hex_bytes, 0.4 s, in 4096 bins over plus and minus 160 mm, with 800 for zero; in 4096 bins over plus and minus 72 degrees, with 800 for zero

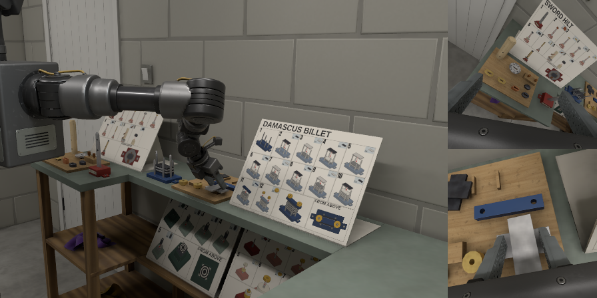R -19 441 1383, 42 79 44, 72 0 -69, 47. L -836 131 1723, 60 64 48, 79 -36 -50, 110. Base. Camera 1306, 0 23 97, 100 -1 0

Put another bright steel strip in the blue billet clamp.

8047FE802800800800F98800800800800800800000800800800
